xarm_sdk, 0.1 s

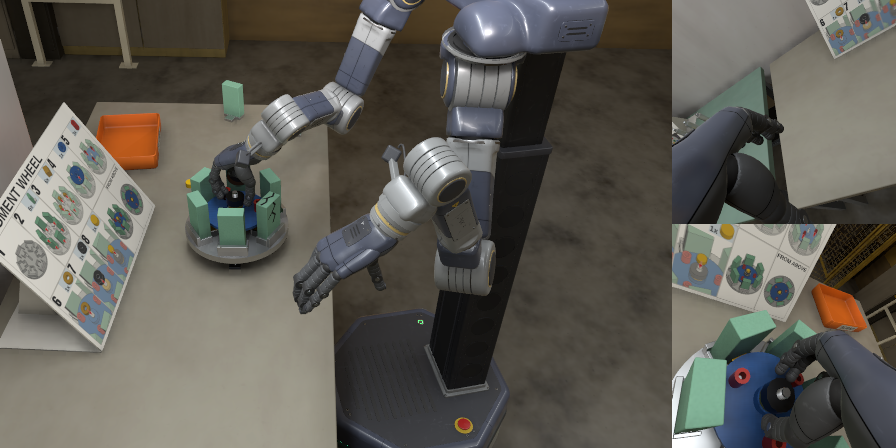R 457 -19 126, 0 1 -100, 77 -64 -1, 44, tips 15 17 125, 24 76 126, 6 76 126, -10 40 66, -21 39 60. L 341 421 274, 0 0 -100, -100 0 0, 96, tips 15 12 123, 21 -106 124, 4 -106 125, -13 -107 122, -28 -104 102. Base. Camera 527 1099 987, -19 -74 -64, -98 22 4
right.set_servo_cartesian([457.0, -18.8, 125.5, -179.7, -0.6, 50.1])
right.set_gripper_position(393)
right.move_thumb(15.4, 16.8, 124.5)
right.move_index(23.9, 76.2, 125.6)
right.move_middle(6.4, 76.2, 125.6)
right.move_ring(-9.8, 40.3, 65.9)
right.move_little(-21.4, 39.3, 59.5)
left.set_servo_cartesian([341.3, 420.9, 273.6, -179.9, -0.2, -90.0])
left.set_gripper_position(850)
left.move_thumb(15.0, 12.0, 123.1)
left.move_index(21.1, -105.7, 124.2)
left.move_middle(4.0, -106.2, 125.3)
left.move_ring(-12.6, -106.9, 121.5)
left.move_little(-28.2, -104.4, 102.2)
base.move(0.0, 0.0, 0.0)

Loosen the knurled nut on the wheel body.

right.set_servo_cartesian([455.9, -19.1, 126.0, -180.0, -0.1, 42.6])
right.set_gripper_position(397)
right.move_thumb(15.2, 16.9, 124.5)
right.move_index(23.9, 76.1, 125.6)
right.move_middle(6.4, 76.4, 125.6)
right.move_ring(-9.8, 40.3, 65.5)
right.move_little(-21.2, 39.4, 59.6)
left.set_servo_cartesian([340.9, 420.5, 273.8, -179.9, -0.1, -90.0])
